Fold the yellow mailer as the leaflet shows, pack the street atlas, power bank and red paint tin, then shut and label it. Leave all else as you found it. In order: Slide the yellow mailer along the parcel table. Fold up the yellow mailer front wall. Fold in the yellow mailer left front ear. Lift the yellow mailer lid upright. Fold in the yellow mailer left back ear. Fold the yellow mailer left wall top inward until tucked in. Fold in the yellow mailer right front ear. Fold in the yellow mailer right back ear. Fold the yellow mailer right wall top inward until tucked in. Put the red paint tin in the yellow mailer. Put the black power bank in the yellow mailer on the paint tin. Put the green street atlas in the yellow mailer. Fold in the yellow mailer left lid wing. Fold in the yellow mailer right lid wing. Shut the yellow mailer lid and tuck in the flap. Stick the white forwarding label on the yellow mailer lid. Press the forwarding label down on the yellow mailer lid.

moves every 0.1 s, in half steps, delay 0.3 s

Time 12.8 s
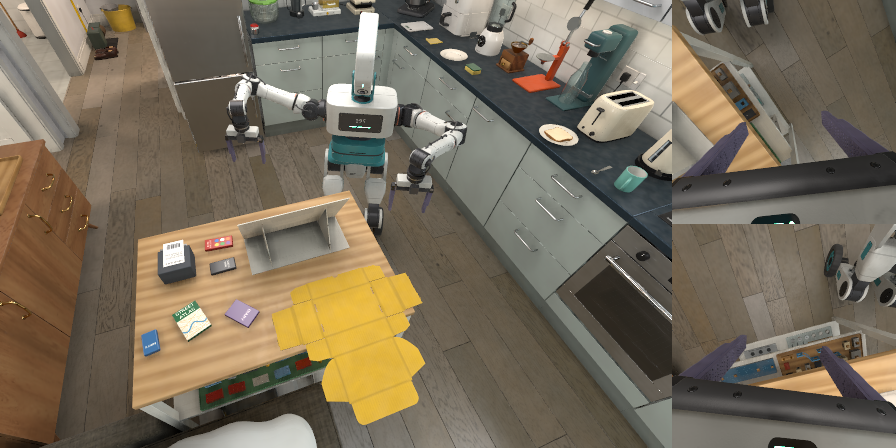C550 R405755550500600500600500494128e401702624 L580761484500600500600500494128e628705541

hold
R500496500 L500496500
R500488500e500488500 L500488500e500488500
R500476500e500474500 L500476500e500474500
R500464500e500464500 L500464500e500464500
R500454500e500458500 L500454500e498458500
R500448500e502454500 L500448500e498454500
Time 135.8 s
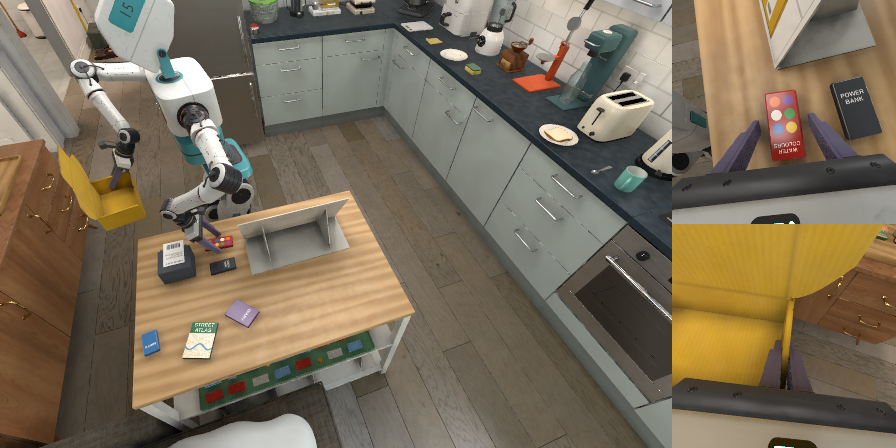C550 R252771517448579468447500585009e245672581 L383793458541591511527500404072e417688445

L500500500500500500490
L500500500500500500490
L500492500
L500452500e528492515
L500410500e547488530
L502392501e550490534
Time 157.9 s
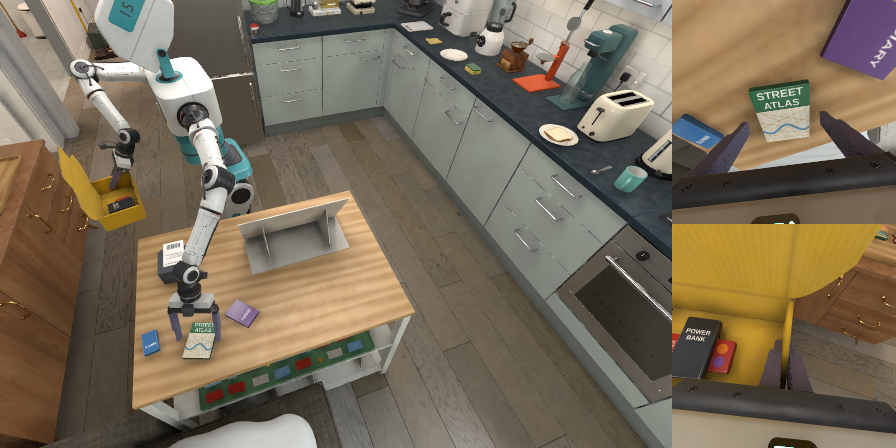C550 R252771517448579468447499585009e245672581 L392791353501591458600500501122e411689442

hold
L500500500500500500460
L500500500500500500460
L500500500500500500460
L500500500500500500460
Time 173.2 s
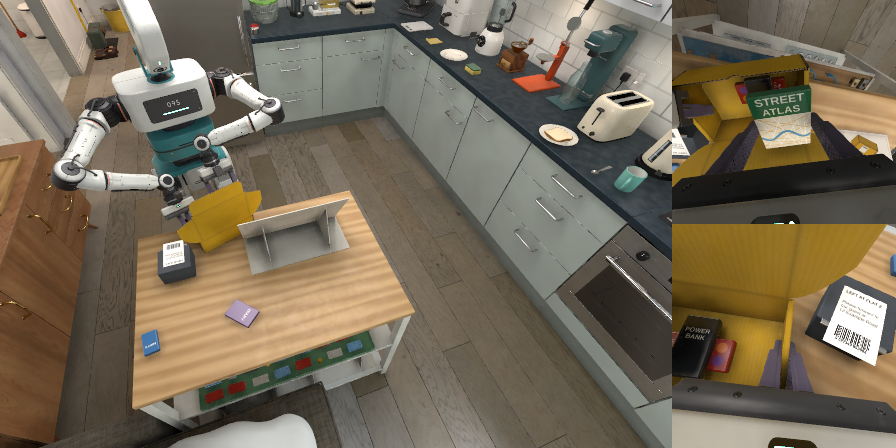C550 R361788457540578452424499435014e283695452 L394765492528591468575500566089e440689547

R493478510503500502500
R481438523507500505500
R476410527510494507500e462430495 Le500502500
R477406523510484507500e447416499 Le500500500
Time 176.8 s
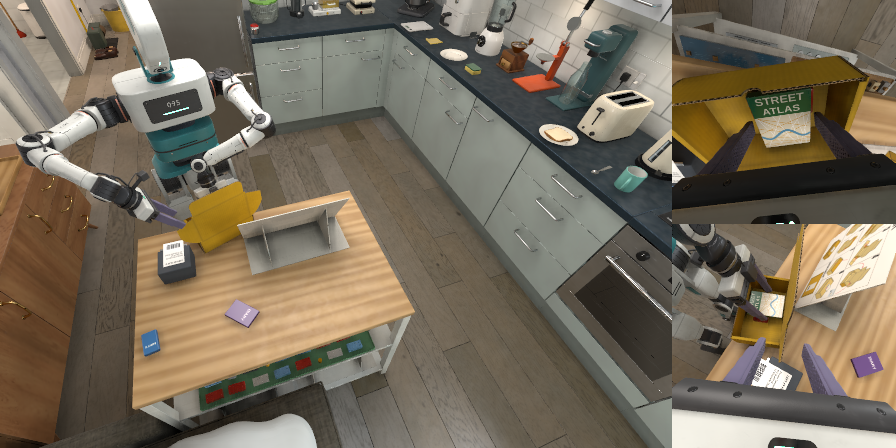C550 R366734439538586533566500424064e274671453 L387783482528591468576500566103e431699540

L507424561503470527500
L510436558504466529500
L516450547504462532500
L520466534503460534500
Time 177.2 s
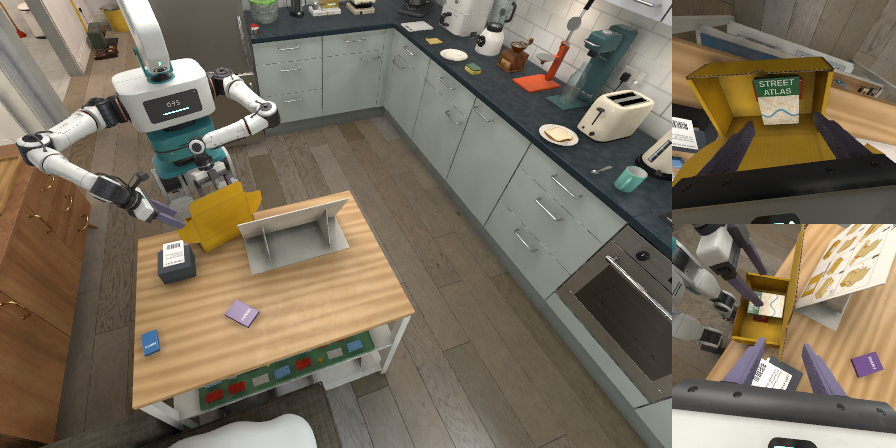C550 R366734439538586533566500424064e274671453 L388763488522593470569507572103e438690544

L526476523503460534500
L527482514503462534500
L526486511503462534500
L528486509503462534500
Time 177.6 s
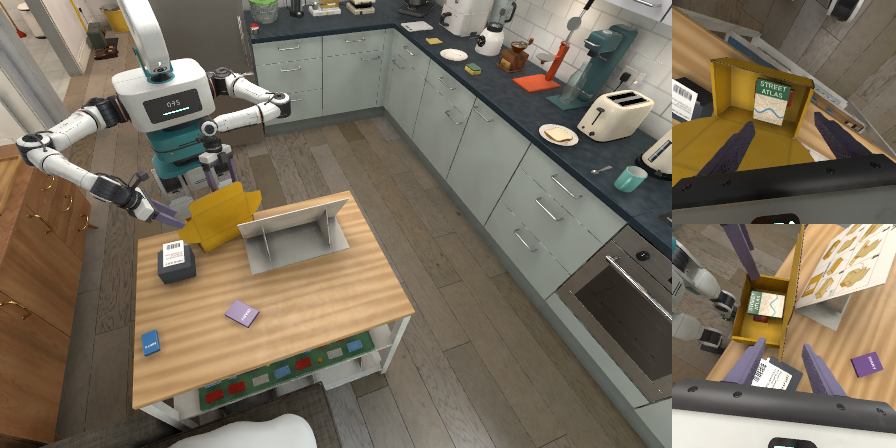C550 R366734439538586533565500424064e274671453 L391751498507597476543519588103e448688558

L529484508504462532500
R514506515498500503500 L527484507503462531500
R543514540495500507500 L527486507502462533500
R563522556493500510500 L529484508503462534500
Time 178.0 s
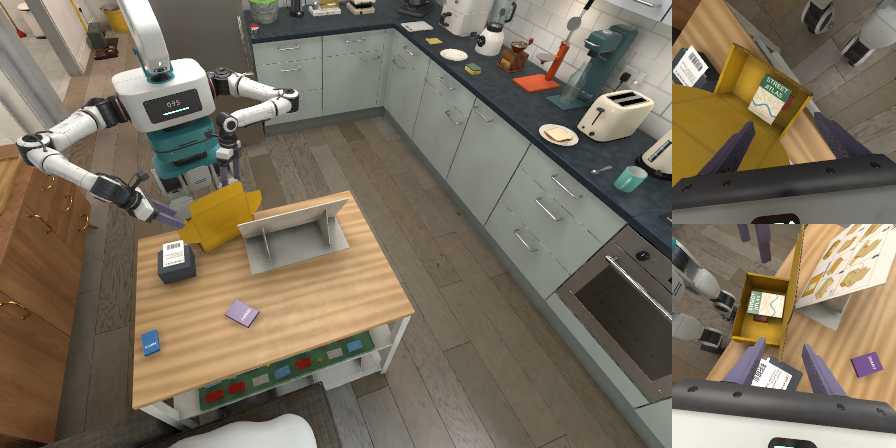C550 R366734439538586533565500424064e274671453 L397748501488597478510523597103e454691572

R566528559491502509500 L530484506503462534500
R560540554494502505500 L528484505502462533500
R550558547 L528482505502462533500
R536554532e536514501 L531482505502462533500
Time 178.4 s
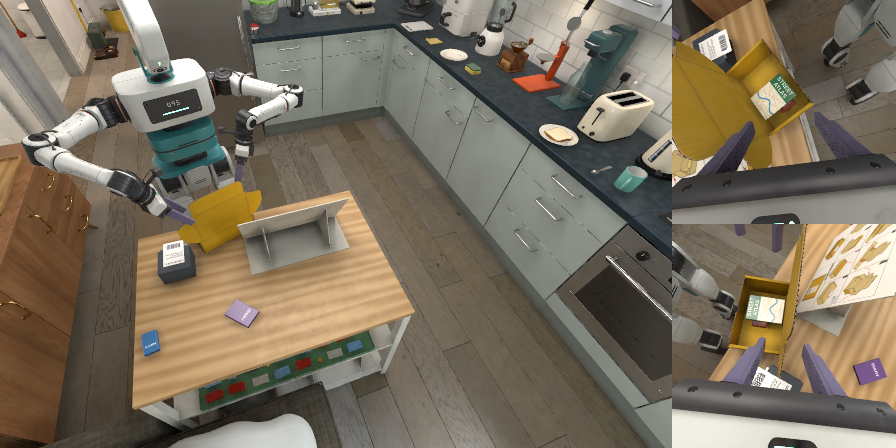C550 R374737447534589530566501424064e281670452 L403744503471592474476519595103e457693586

R517526514 L531482505502462533500
R503504502 L522486503502472526500
L509494501502488511500
hold
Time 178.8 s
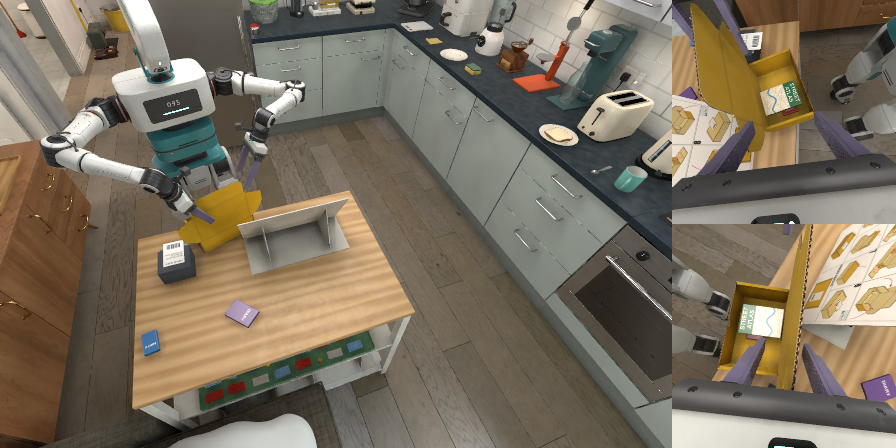C550 R385748457532591528565500424064e291672453 L410740504458584465446508584103e458694599

L500500500500500500500
hold
L500500500
hold
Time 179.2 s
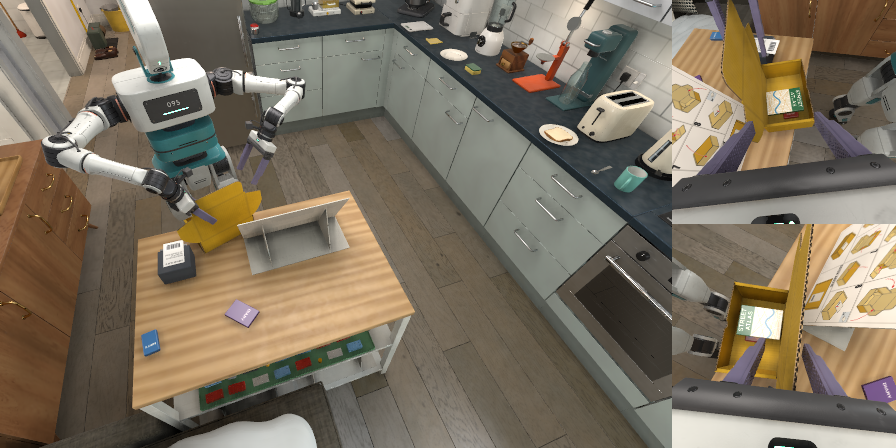C550 R385748457532591527565500424064e291672453 L413738504453579460435500576103e458694604

hold
L500502500
hold
hold
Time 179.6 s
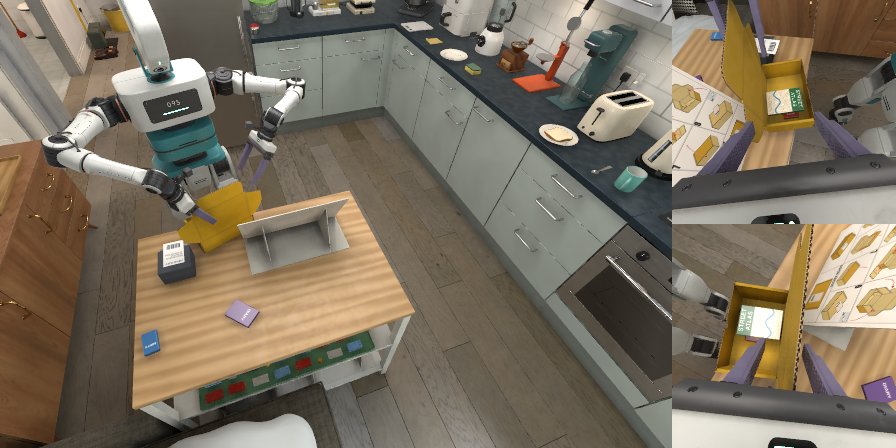C550 R385748457532591528565500424064e291672453 L413738504453579460435500576103e458694604

L497500500
hold
R500500500500500500460 L505500493500500500461
R500500500500500500460 L530496465
R500500497500500500460 L555490431
L566488416
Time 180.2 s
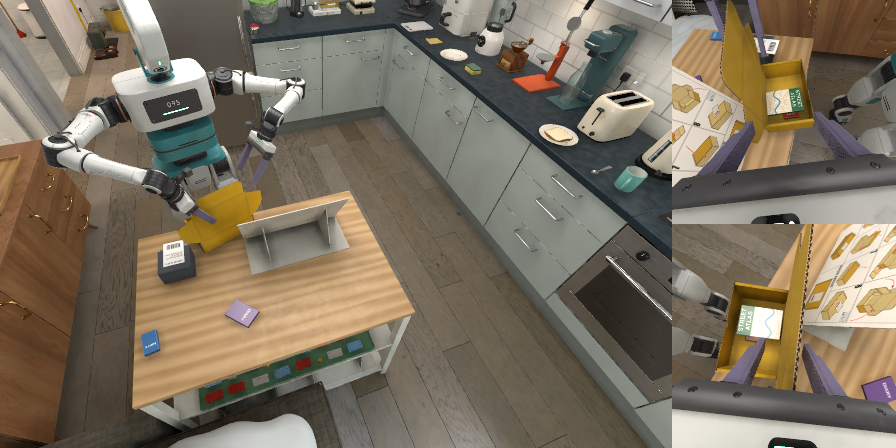C550 R385748457532591528565500424064e291672453 L412738504453579460435500576103e458694604

R500500497500500500460 L566490416
R500500500500500500461 L564494423
L556502430e489494429
L539522451e490498454
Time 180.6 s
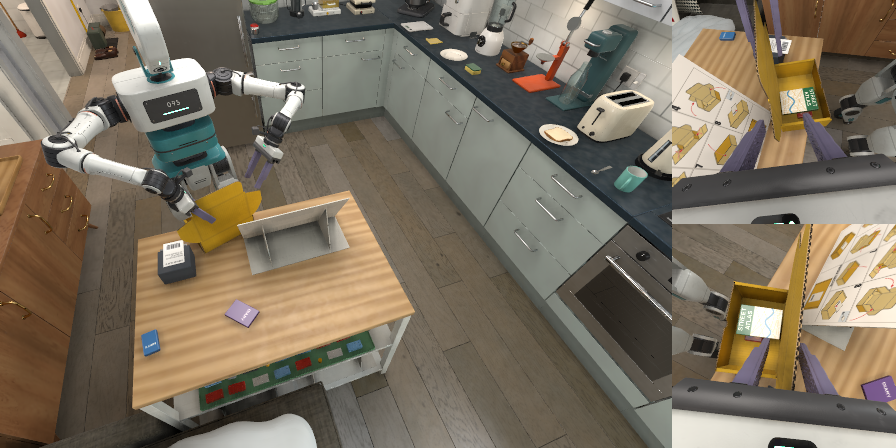C550 R385748456532591527565500424039e291672453 L422737492452579461435499576064e458696593

L518546474
L505576489
L497594498
L493578507
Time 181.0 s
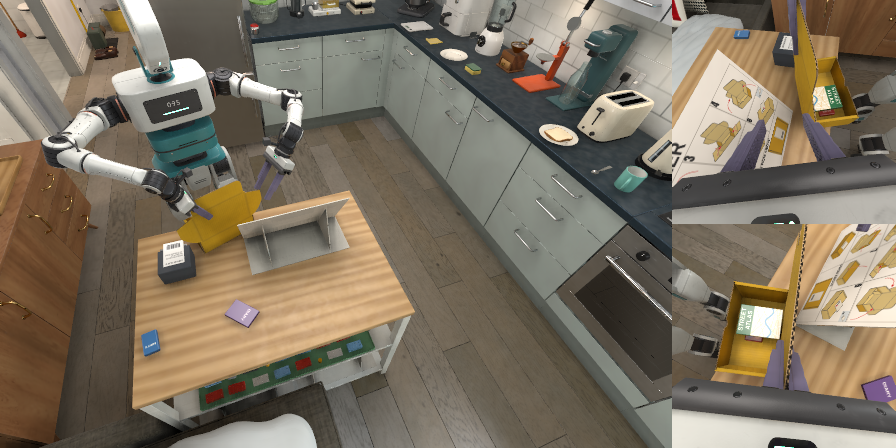C550 R385748457532591527565500424003e291672453 L433738477452579461436499576064e455695577

L486550517
L472524537
L457510551
L442502545
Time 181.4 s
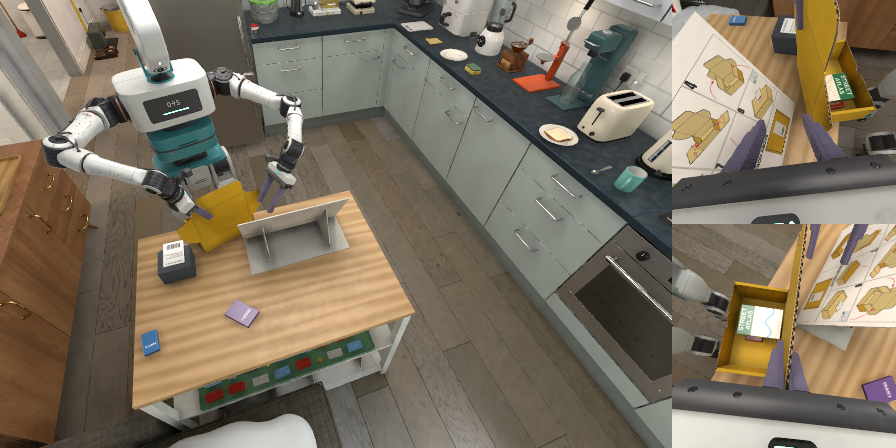C550 R385748457532591528565500424003e292672453 L433755476453579460435499576064e454702578

L426502529
L420502500
L425502475
R503500495 L432500450
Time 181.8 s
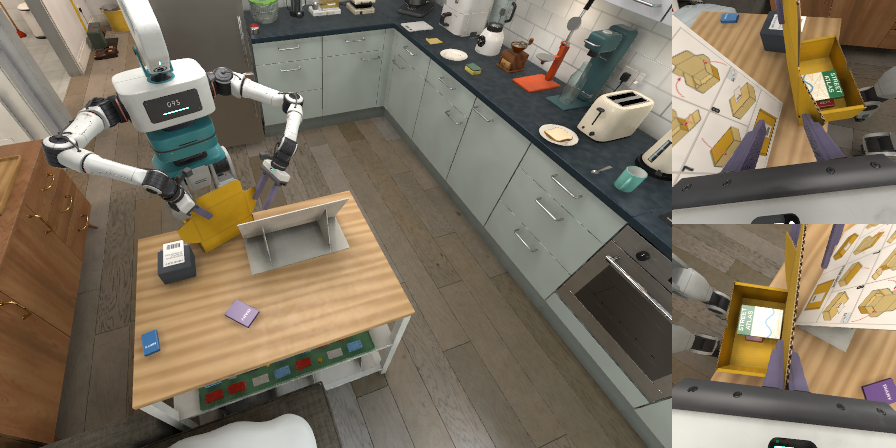C550 R385748457531591528567500425003e292672453 L425758485454579459434501575063e456703588

L444498437
L466498457
L489500485
hold
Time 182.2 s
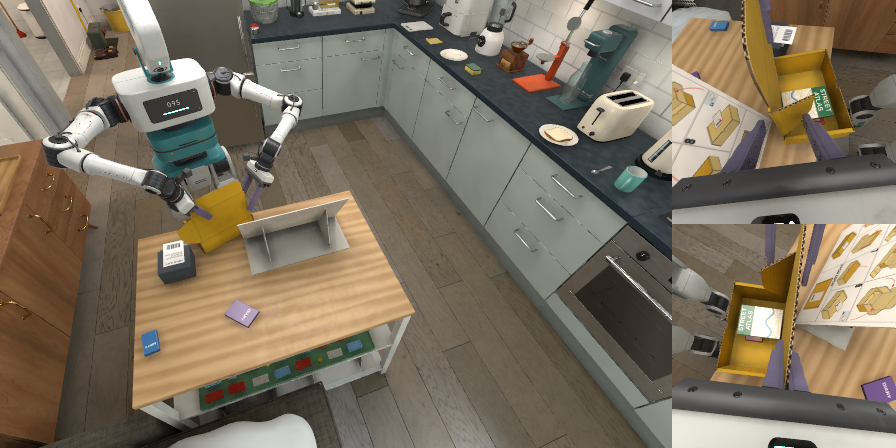C550 R385748456532591527565500424003e291672453 L409758481453579460435500576064e454705582

hold
hold
hold
L502500501
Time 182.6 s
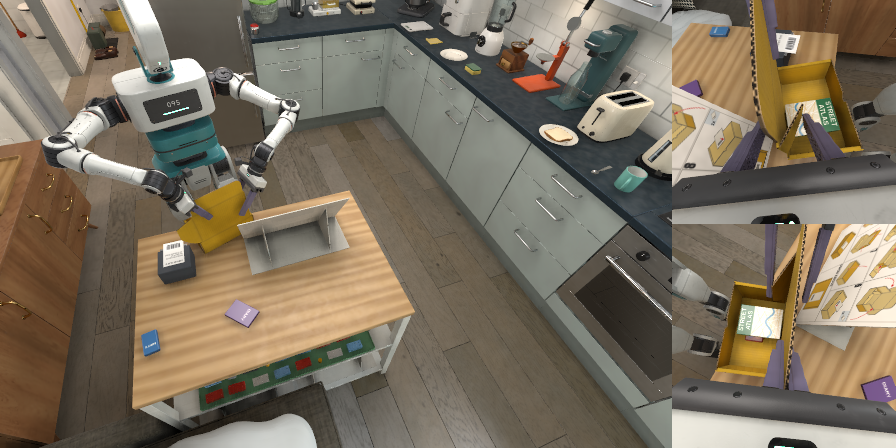C550 R385748456532591527565500424003e291672453 L405758475453579460435500576064e453705576

hold
L503500500
L503500500
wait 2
R500500500500500500540 L503500500500500500460
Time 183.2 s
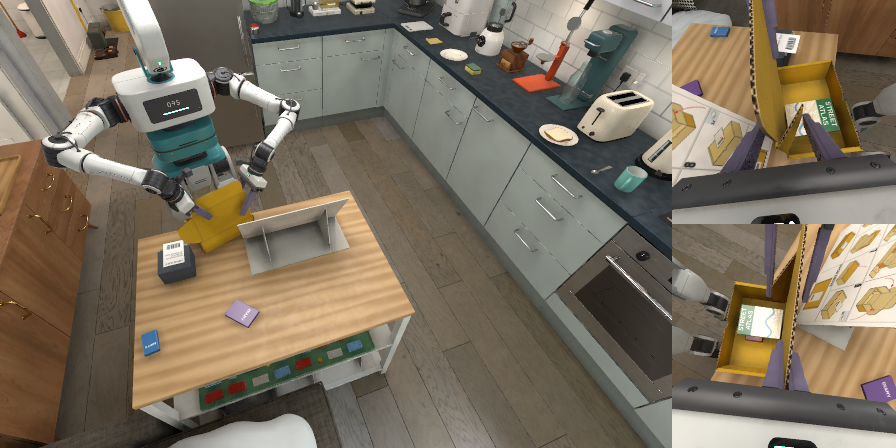C550 R385748457532591527565500424002e291672453 L405758476453579460435500576065e453706576

R500500500500500500540 L503500500500500500460
R500500500500500500540 L500500500500500500460
R499500502500500500540 L500500500498500499460
R499500502500500500540 L500500500498500499460
R500500500500500500533
L500500500
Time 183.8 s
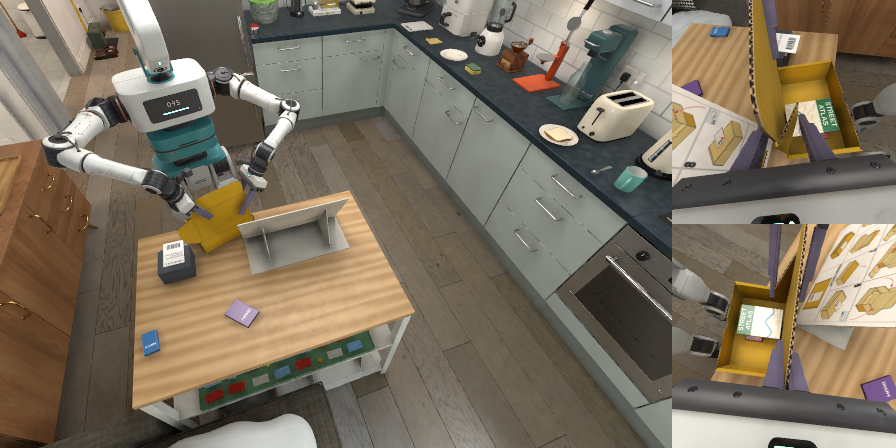C550 R385748456532591527565500424002e291672453 L405758476453579460435500576040e453706576

hold
hold
hold
R486484485502500497500
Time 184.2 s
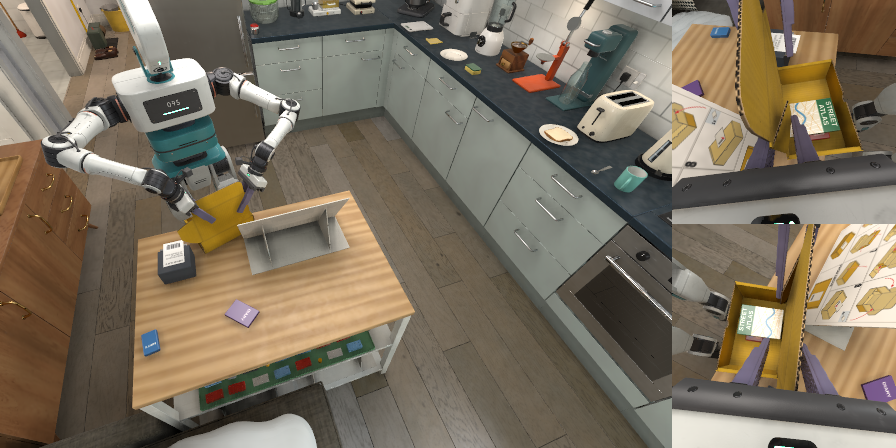C550 R385748457532591527565500424050e291672453 L405758476453579460435500576022e453706576

R460458463507498493500
R440444443510500490500
R434448434511500488500
R445464432511500488500
